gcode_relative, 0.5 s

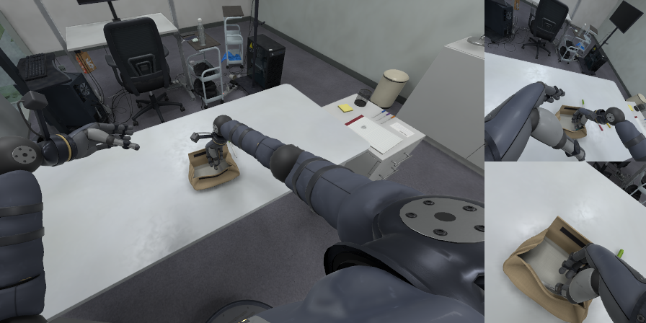R 661 -208 62, -37 15 -92, 93 4 -37, 16, tips 15 31 125, 22 63 126, 3 62 125, -13 63 122, -28 65 109. L 615 20 365, -8 -87 -48, -97 -4 24, 96, tips 15 12 123, 21 -106 124, 4 -106 125, -13 -107 122, -28 -104 102. Camera 118 -38 747, 56 -32 -76, -49 -87 0

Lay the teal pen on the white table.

T1 G91 G1 X-6.9 Y3.3 Z-19.1 A-3.8 B3.8 C1.8 S16.3
T2 G91 G1 X0.0 Y-0.1 Z0.0
